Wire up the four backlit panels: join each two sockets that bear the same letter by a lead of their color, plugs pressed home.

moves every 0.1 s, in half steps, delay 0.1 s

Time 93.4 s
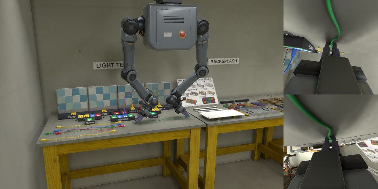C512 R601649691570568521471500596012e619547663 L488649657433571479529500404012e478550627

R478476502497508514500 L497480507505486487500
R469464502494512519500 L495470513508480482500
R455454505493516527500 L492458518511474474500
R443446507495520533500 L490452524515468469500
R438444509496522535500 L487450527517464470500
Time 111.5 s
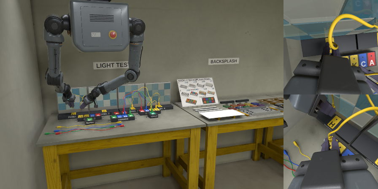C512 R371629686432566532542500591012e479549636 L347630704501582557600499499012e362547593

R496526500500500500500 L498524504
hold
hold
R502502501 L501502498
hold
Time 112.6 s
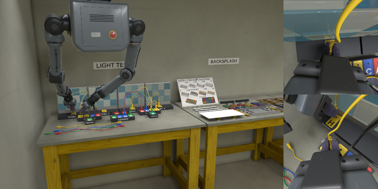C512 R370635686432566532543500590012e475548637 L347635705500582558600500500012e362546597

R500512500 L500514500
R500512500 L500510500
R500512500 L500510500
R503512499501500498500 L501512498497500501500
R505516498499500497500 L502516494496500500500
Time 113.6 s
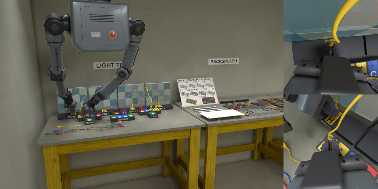C512 R370640686431565532542500591012e470546637 L347640706501582558600500499012e362543601

R511524494 L503524488
R509516495498500495500 L502516490494498500500
R505508498 L500508494496498500500
R503500499499502497500 L501500498497500501500
R500496500 L500498500500500500500
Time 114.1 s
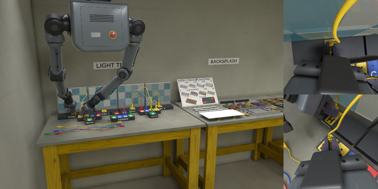C512 R370640686431565532542500591012e470547637 L347640706500582558600500500012e362544601

L500496500
hold
hold
R500500500 L500500500
hold
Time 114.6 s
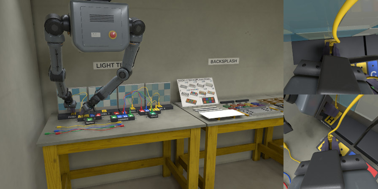C512 R370640686432566532543500590012e470546637 L347640706500582558600500500012e362544601

hold
hold
R500500500500500500510 L500500500500500500510
hold
hold
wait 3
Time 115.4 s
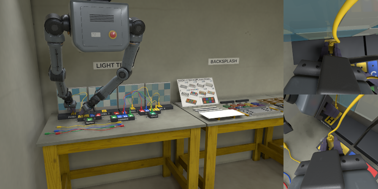C512 R369640686432566533543500590022e470546637 L347640706500582558600500500022e362544601

L501500498
R505492498 L500494496
R510480496 L499486491498500499500
R523466490498498495500 L500476478494502500500
R533452483494498489500 L498466469489502500500
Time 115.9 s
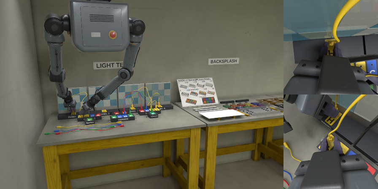C512 R371636686432566532543500590022e478549636 L347638704501582557600500499022e362546596

R545446480489496478500 L497466460480510502500
R553446476487490469500 L494468456469520502500
R557452478487486464500 L490474455464530503500
R562462476487486462500 L489482452465536507500
R566472471488484461500 L491490449464538509500
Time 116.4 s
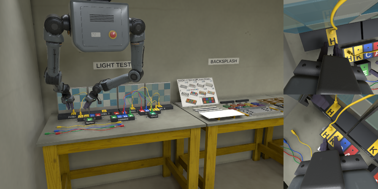C512 R385622680450584520536499593022e493550637 L346629692506594534598500482022e357546592

R570478471489484459500 L492494447464538509500
R574486472489484459500 L490500446467538512500
R576494468491484459500 L491506442465538516500
R578500467493482460500 L493510439466538519500
R579506470493482460500 L492512440470538520500
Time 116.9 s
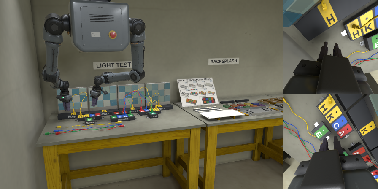C512 R404618672480598508522496598022e492551634 L344629678501600504587501451022e353543596

R580514468491482458500 L491518438472538521500
R580522468491482458500 L491520438473536524500
R578528469493484458500 L494522437474536526500
R579534472495484459500 L494524437476538527500
R577542475495484459500 L492526436480538528500
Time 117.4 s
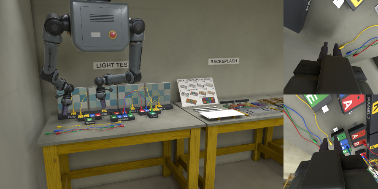C512 R426622665517598502504497600022e486553624 L342634661477595481564500423022e351543595

R574546478498484458500 L493528439483536532500
R568550482500484459500 L494528441484536533500
R564556487501484461500 L493526443487536531500
R553552492503486467500 L495522450491530527500
R543544496502490473500 L495520459493524521500
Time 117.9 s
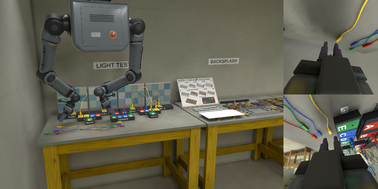C512 R446635660553585507487500599022e486551630 L340641645443580480533500406022e347543592

R529532499502494484500 L496514472496516516500
R515520500501496492500 L497506486496510509500
R507510499500498496500 L500502494
hold
L500502500500500500500
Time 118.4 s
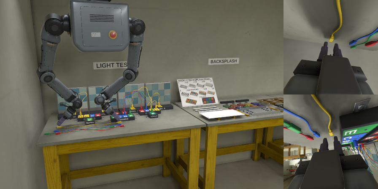C512 R454643659565575512481500598022e481549636 L339644638431571486519500402022e346543592

R500500500
L500500500
R502502501 L502500501
R502504501 L502502501
R504510502 L501508503
